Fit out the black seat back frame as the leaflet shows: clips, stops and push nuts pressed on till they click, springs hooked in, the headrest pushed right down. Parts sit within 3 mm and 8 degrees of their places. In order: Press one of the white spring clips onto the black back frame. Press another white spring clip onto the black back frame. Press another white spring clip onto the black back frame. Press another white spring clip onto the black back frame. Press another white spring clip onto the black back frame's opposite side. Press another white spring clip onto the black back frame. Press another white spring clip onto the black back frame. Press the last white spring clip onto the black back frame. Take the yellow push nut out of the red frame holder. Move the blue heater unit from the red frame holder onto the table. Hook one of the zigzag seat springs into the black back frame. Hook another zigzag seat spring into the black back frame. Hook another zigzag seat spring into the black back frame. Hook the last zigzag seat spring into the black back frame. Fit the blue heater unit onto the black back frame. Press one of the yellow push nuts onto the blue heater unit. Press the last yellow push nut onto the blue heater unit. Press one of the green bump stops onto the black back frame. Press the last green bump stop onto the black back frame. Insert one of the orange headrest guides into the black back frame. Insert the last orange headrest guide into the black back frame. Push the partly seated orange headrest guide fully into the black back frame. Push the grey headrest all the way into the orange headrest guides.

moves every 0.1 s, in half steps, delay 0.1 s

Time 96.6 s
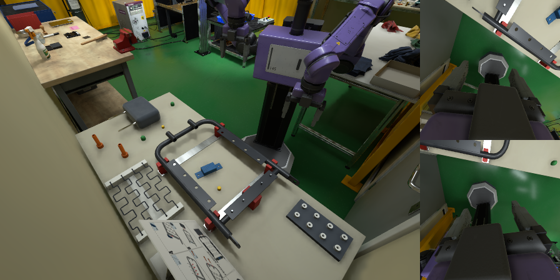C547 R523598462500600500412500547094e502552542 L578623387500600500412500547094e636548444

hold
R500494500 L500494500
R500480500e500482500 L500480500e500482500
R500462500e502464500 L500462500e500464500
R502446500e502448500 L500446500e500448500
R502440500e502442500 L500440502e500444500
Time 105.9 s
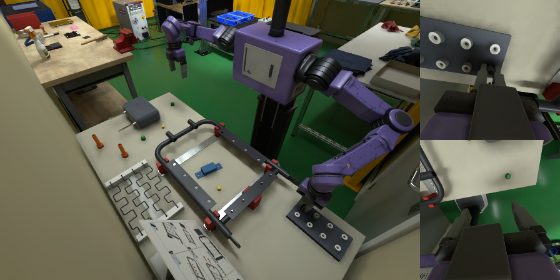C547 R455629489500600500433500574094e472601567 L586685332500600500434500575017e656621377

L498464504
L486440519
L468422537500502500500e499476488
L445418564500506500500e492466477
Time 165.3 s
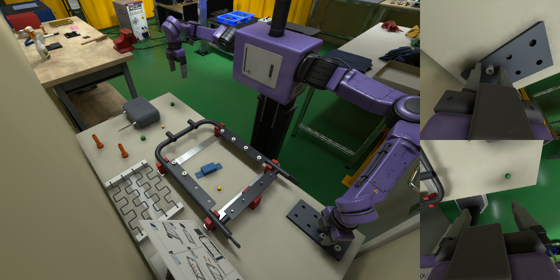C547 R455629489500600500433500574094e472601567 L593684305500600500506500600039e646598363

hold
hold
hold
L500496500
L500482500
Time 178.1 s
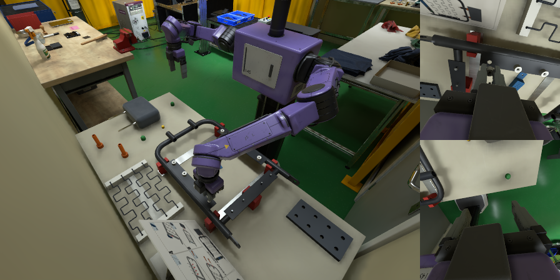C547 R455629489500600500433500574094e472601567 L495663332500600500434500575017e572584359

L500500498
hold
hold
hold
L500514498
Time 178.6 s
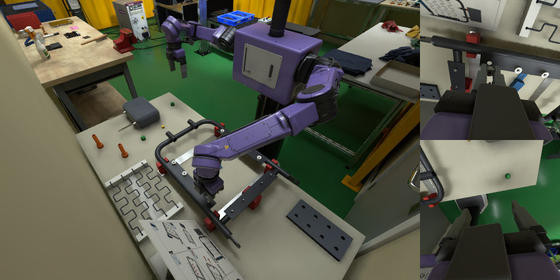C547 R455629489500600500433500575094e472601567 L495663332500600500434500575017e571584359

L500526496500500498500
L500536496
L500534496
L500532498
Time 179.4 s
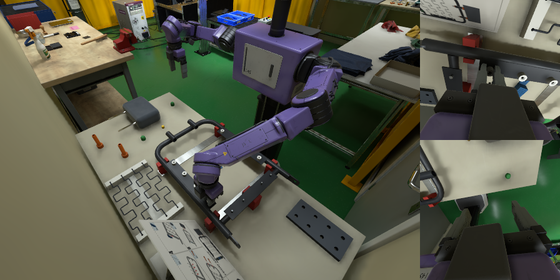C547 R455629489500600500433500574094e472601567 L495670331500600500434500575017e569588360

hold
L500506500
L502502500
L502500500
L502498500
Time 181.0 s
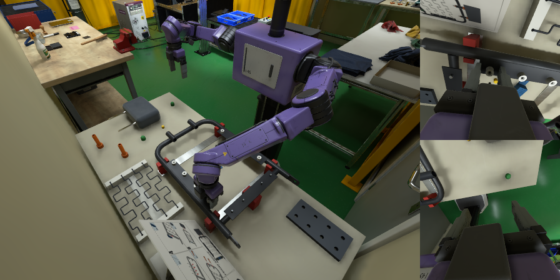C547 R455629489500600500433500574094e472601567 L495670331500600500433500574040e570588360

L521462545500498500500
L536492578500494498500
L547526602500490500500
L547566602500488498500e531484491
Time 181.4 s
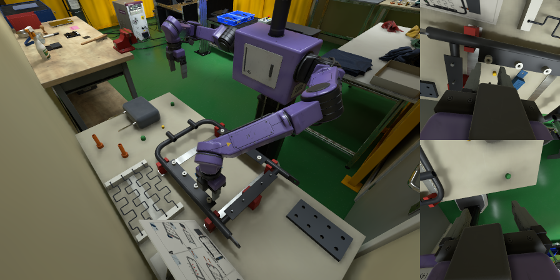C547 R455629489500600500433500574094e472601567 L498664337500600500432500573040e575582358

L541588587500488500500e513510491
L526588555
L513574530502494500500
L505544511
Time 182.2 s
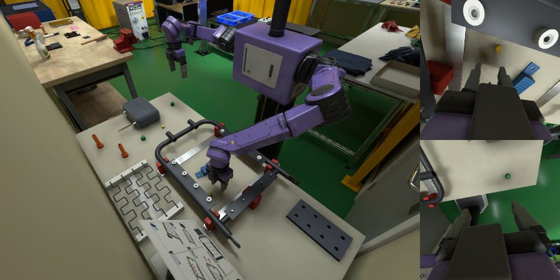C547 R455629489500600500433500574094e472601567 L505681353500600500427500568040e577583357

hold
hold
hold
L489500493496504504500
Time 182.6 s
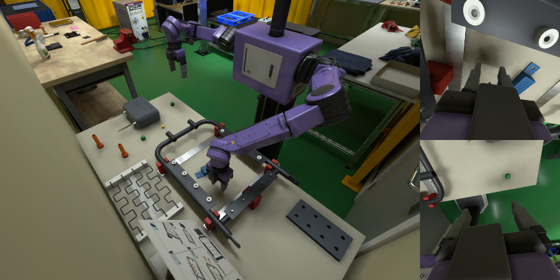C547 R455629489500600500433500574094e472601567 L505681353500600500427500568040e577583357

L478498483489508511500
L467498474480514522500
L463496470470518531500e512488497
L463496472463522540500e523484494
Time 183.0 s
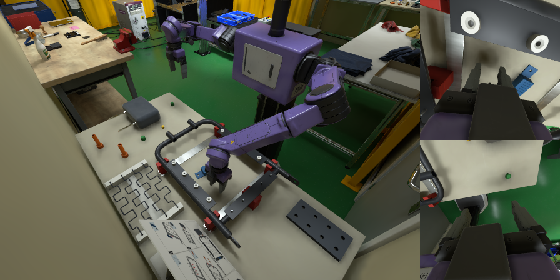C547 R455629489500600500433500574094e472601567 L503681351496600495429500570040e577583357

L463494474461526546500e529482493
L464494478463526548500e531488491
L466494482467526547500e532506487
L467498484476520538500e523516488
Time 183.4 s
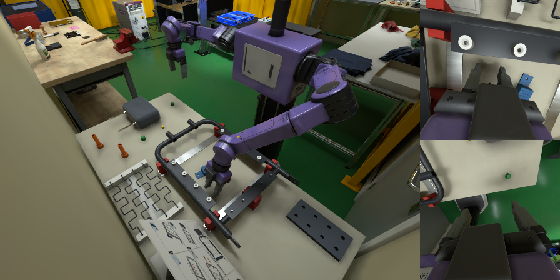C547 R455629489500600500433500574094e472601567 L497680346471593477439501579040e581580356

L473502487483516528500
L483504490490508517500
L490502495
hold
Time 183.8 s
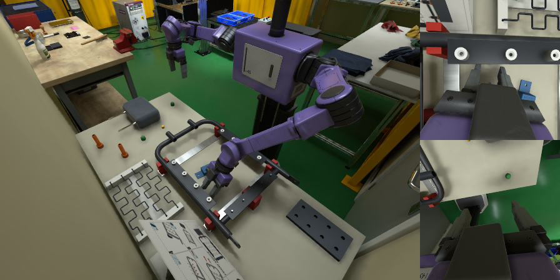C547 R455629489500600500433500575094e472601567 L492681344453583470447500585040e584583354

hold
hold
L489502491
L478506483
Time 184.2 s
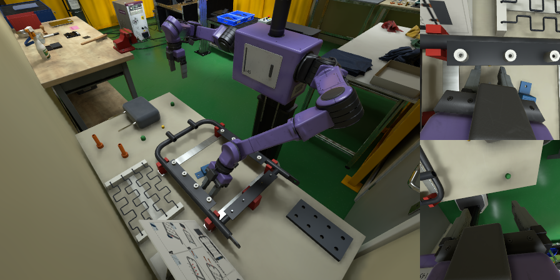C547 R455629489500600500433500574094e472601567 L491681343452582470447500585040e584584354

L470516481
L470526481
L474530483
L476528483
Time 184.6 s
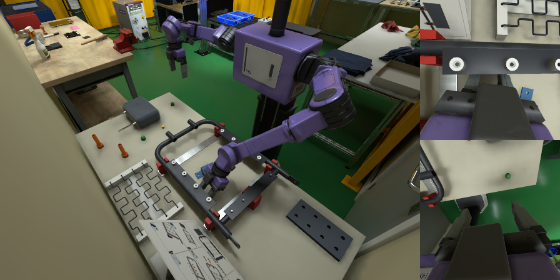C547 R456629489500600500433500574094e472601566 L488683341452582469447500585040e580585355

L479520486500502500500
hold
L491502493500502500460
hold
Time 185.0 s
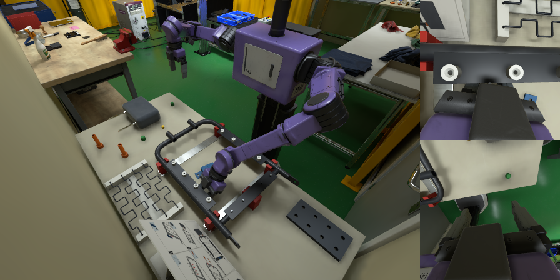C547 R456629489500600500433500574094e472601567 L486687339451581469446500584026e577589356

L494498499
hold
hold
hold
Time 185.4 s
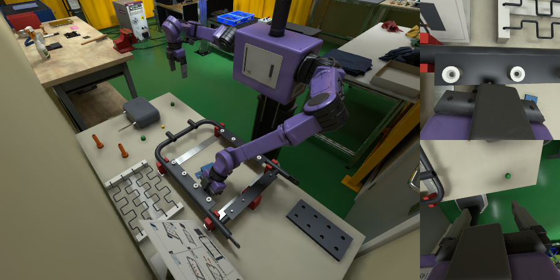C547 R455629489500600500433500574094e472601567 L486687339451581469447500585015e577589356

L505492509
L514482518
L529472529
L541466535
L546462539
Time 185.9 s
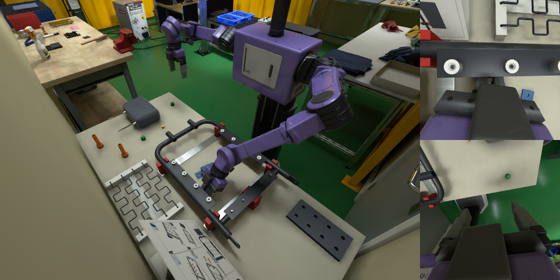C547 R455629489500600500433500575094e472601567 L488684342451582470447500585015e579586355

L544456537
L533434528
L520410516
L506394505e539438508
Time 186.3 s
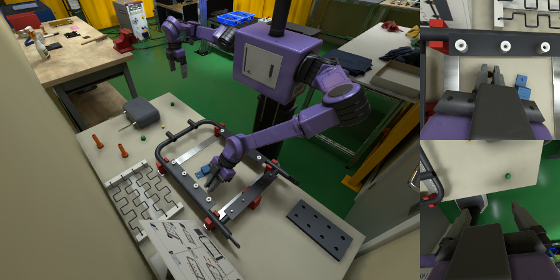C547 R455629489500600500433500575094e472601567 L495673348451582470447500585015e589578354

L496392498
L491410493
L491434493
L494464495
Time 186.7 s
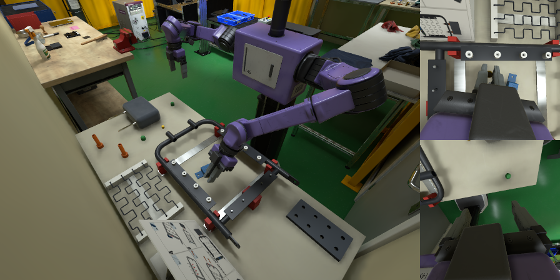C547 R455629489500600500433500575094e472601567 L494658347451582470447500585015e593570356

L496482498
hold
hold
hold
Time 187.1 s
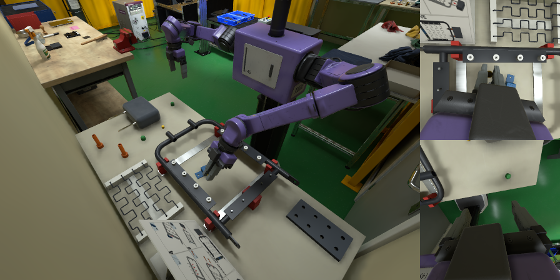C547 R455629489500600500433500574094e472601567 L494656347451582470447500585015e593569356

hold
B501500506
B503500517
B505500532
R500500496 L502502496 B508500546
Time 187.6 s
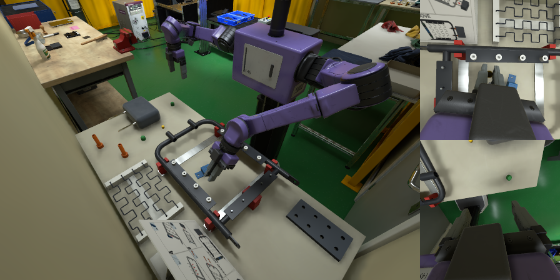C547 R454629484500600500431500572094e468601562 L498655344452582468444500583015e597569356

R501500494 B510500559
L504502496 B511501569
B512501577
B514501582
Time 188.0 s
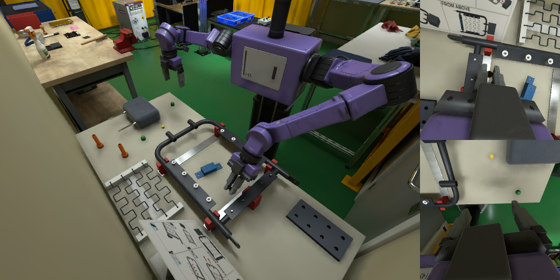C547 R453629463500600500421500561094e457601546 L517656331458582461433500574015e610569358

R502498498 L502498500 B515501586
B515501589
L502500498 B515501589
B514501585
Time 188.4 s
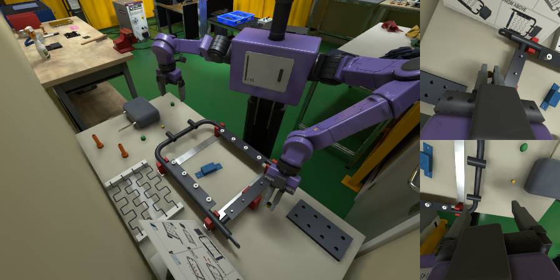C547 R457629428500600500408500539094e439600505 L552656316469582452416500555015e638569366

B513501580
B512501571
L498498502 B511501560
R498500502 B509501549
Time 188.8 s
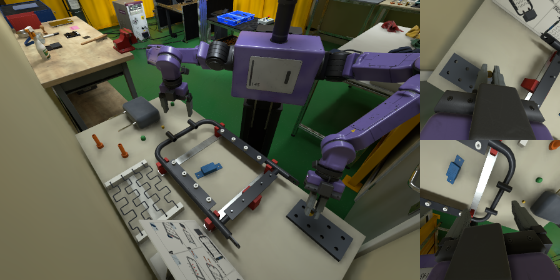C547 R465629404500600500403500523094e434600481 L579656311477582447408500539015e653569375

B506500536
R498500504 L498500502 B504500521
hold
R497500506 L496498502
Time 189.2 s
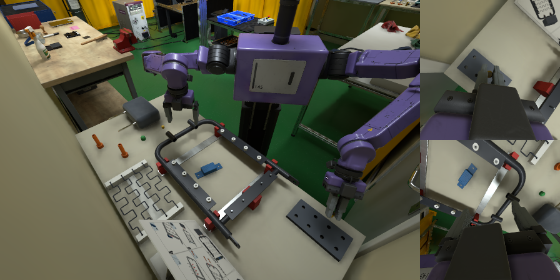C547 R471629393500600500401500514094e433600464 L592656310482582445405500531015e662569382

hold
hold
hold
hold
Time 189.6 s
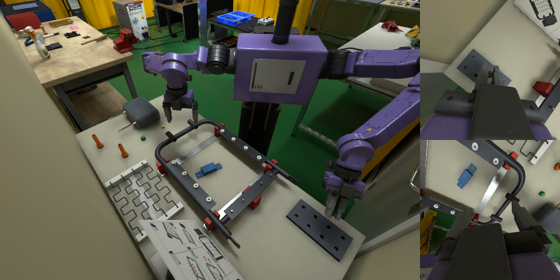C547 R470629394500600500401500514094e433601464 L591656310482582445405500531015e661569381

L500500500
hold
hold
hold
hold
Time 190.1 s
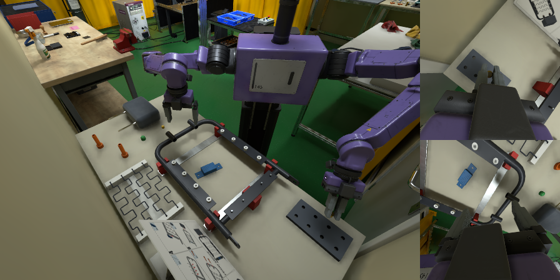C547 R470629394500600500401500514094e433601464 L591656310482582445405500531015e661569381

R511512495500496500500 L507492507506500499500
R521526492502488500500 L513484513513502495500
R532542487504470500500 L518476520527504491500
R538548484506454501500 L520476524540506484500
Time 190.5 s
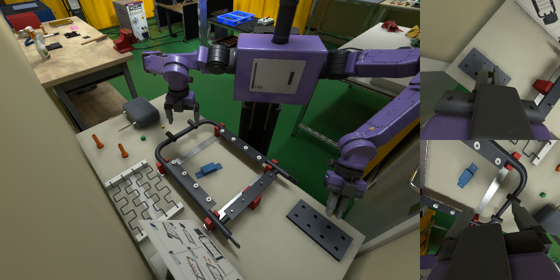C547 R472631393500600501401500511094e433600464 L592654311483584448405500531015e662568382

R538550482508438501500 L521478526553508480500
R536550484510430501500 L519478528561508478500e470500483
R534550484510424501500 L517480530561510478500e462508476
R534548484510424501470 L515480528556508480500
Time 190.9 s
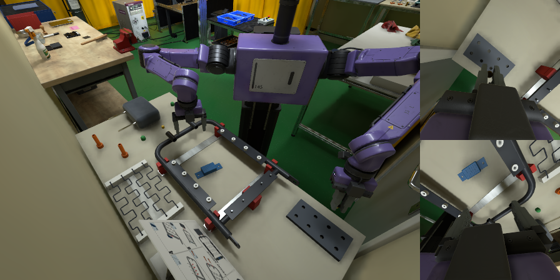C547 R478639391498600506403499477094e433592458 L596651315491596474406501535015e659565382

R534548484510424503500 L513480526544508485500
R534548484508424505500 L512478519529506489500
R532550483507422507500 L508484515517504494500
R532550483507422507500
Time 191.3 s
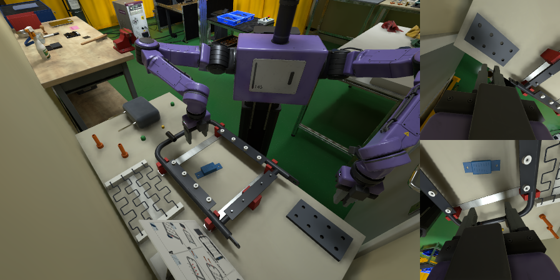C547 R484649388491599510425500434064e435581446 L598647319499600499408500539015e653566379

R532548483507424507500e519482432
R530548481505424507500e519492436
R530550479503424508500e521502434
R528552479503422510500
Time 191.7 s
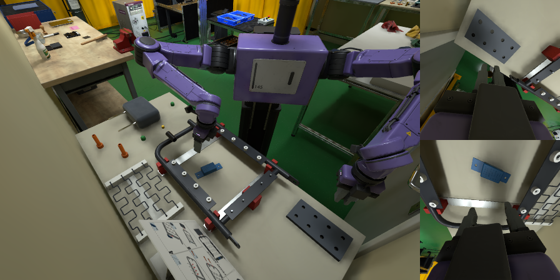C547 R488656385484598509454500411064e438579437 L599647320500600500408500539015e653566379

R528552479501424510500
R528552479501424510500
R526552479499424510500
R524554479499424510500e515526457
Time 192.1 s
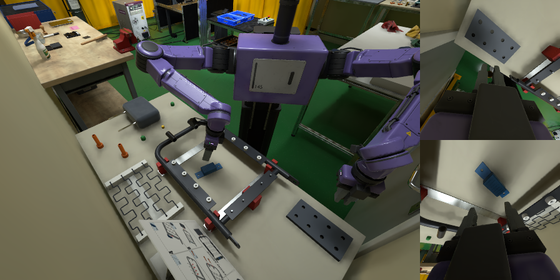C547 R493664382476597501496500400064e442579426 L598647320500600500408500539015e653566379

R518554480497428508500
R514552479497434508500
R508548483497448506500
R503542486498464504500
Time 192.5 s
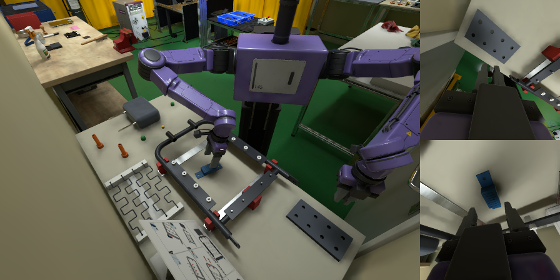C547 R496673378473596490535500406064e444583420 L598647320500600500408500539015e653566379

R501528492498482502500
hold
hold
hold
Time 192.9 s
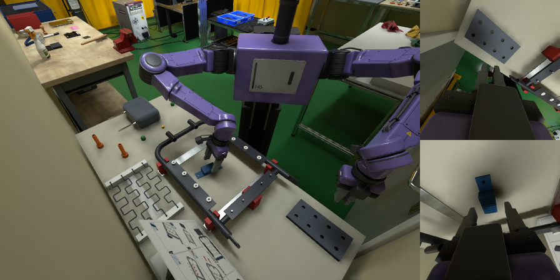C547 R496678377473595486546500411064e445586418 L598647320500600500408500539015e653566379

hold
R500512504
R498524504500498500500
R494536503
R490538499
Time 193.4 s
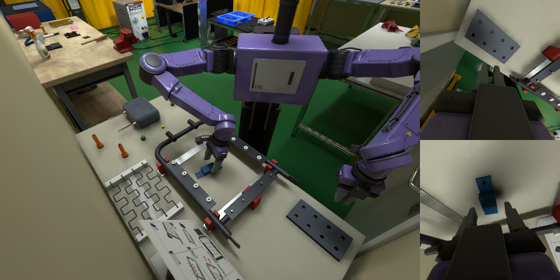C547 R496680377473595486546500411064e445587417 L598647320500600500408500539015e653566379

R490534497e496520500
R492530497
hold
R498510498498500500460
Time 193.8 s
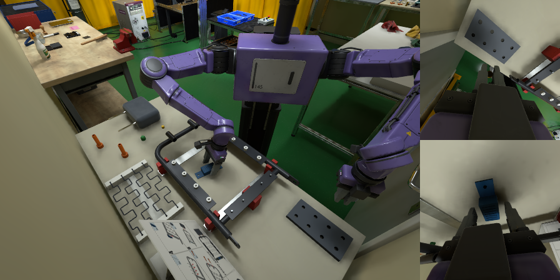C547 R495685377473595486546500411064e445590417 L598647320500600500408500539015e653566379

R500502500498500500460
R500500500500500500460
R500500500500500500490
R498498500500500500490
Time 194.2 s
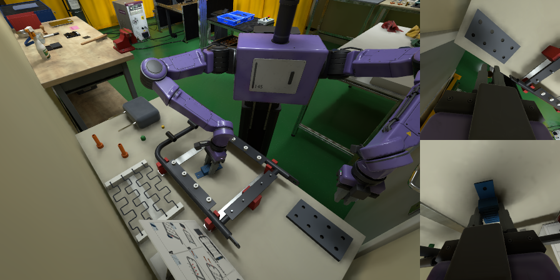C547 R495686377473595486546500411037e445590417 L598647320500600500408500539015e653566379

R500482498500500500490
R503460492
R511432469500498500500
R520412442500494500500e513460489
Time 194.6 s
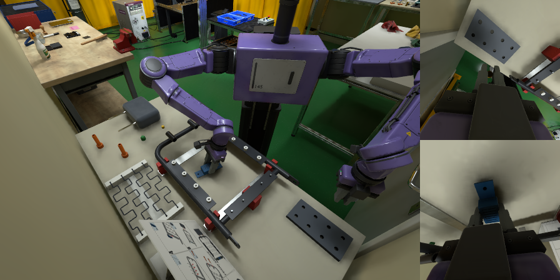C547 R495683376473595485546500411037e445589417 L598647320500600500408500539015e653566379

R532400411500492500500e531456469
R542400390500490500500e545456455
R552404377500490500500e561460440
R560408372500488500500e569464435
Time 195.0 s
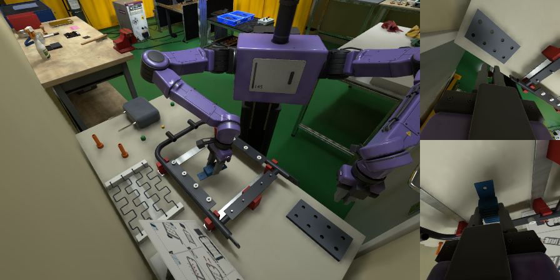C547 R501666360473595485551500414037e451580411 L598647320500600500408500539015e653566379

R567414368498488500500e580470432
R573420369498488500500e588478431
R580432370498488500500e598488430
R588444371498488500500e608502429
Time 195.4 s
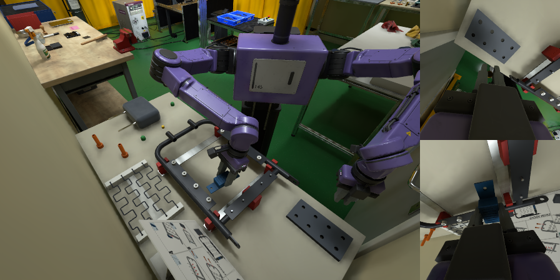C547 R512652338474595483556501417037e465576400 L598647320500600500408500539015e653566379

R596474378498488500500
R598508390498488500500
R588562415498488500500
R571606439496490500500e585576461
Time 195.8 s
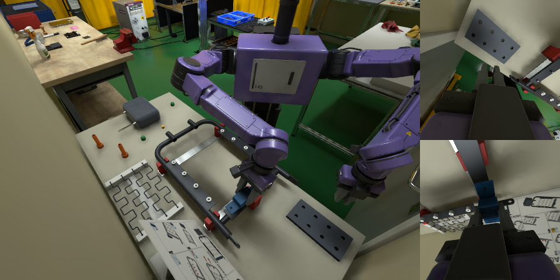C547 R528651320475595482561501421037e485580389 L599647320500600500408500539015e653566379

R546634465496490500500e559584472
R526636483496490500500e534586484
R511612493e519568492
R504584500e510546497
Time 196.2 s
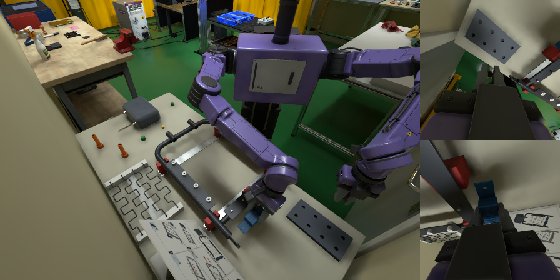C547 R534669315477595480565500424037e493591386 L599647320500600500408500539015e653566379

R500548500498498500500
R498524502
hold
L500500500
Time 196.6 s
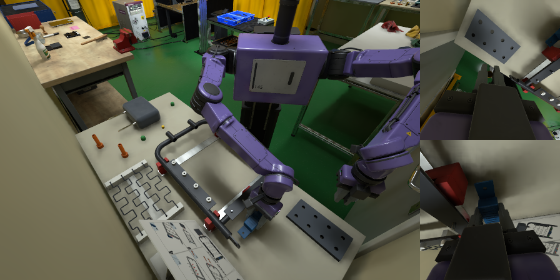C547 R535678315477595479566500425037e494597385 L599647320500600500408500539015e653566379

hold
hold
R507512493
R516524484502500498500
R523536476
